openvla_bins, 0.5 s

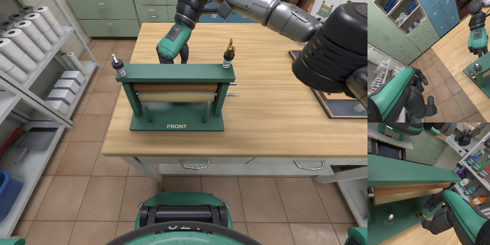R -23 -152 445, 4 56 82, -73 58 -36, 26, tips 15 26 125, 24 67 125, 7 67 125, -10 40 66, -21 39 60. L -308 -157 209, 0 50 87, 0 87 -50, 18, tips 17 -24 107, 17 -70 107, 6 -43 74, -10 -40 66, -21 -39 60. Base. Head 0 46. Camera 380, 0 -50 -86

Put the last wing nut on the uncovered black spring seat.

127 142 141 127 130 131 70 128 128 128 128 128 128 128 128 128 128 128 128 128 128 128 128 128 128 128 128 128 48 128 128 128 128 128 128 128 128 128 128 128 128 128 128 128 128 128 128 128 128
